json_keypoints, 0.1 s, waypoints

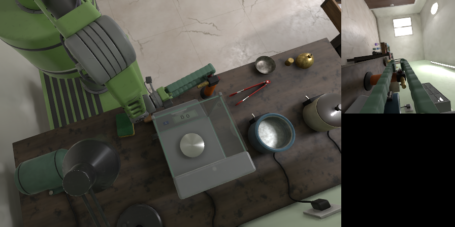R 533 -348 120, 99 15 5, -5 0 100, 18. Camera 268 -670 860, 9 27 -96, 94 -34 -1
{"arm": {"points": [414.4, -366.9, 114.1, 533.8, -348.3, 101.4, 531.8, -348.5, 139.4]}}

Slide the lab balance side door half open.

{"arm": {"points": [413.0, -363.9, 117.0, 532.2, -345.1, 102.5, 530.7, -345.3, 140.5]}}
